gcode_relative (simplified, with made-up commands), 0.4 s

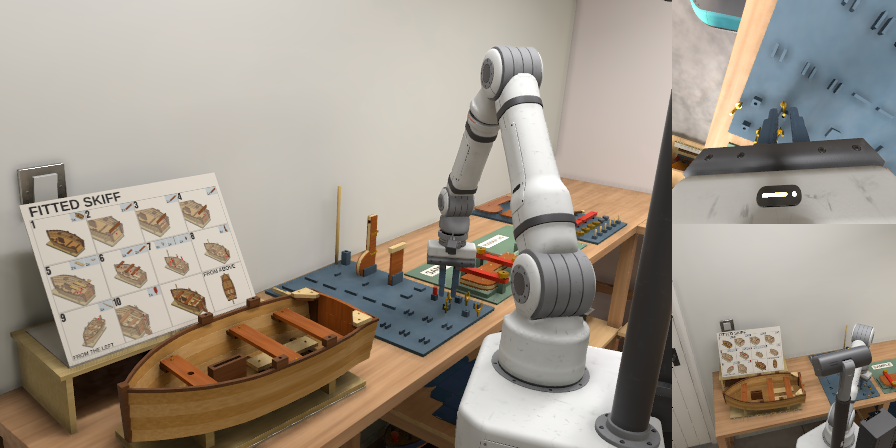R 298 -381 67, 0 0 -100, 97 25 0, 17. Camera 46 1097 698, 33 -89 -30, -93 -36 4

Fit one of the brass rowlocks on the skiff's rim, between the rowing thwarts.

G91 G1 X-1.4 Y0.5 Z-26.0
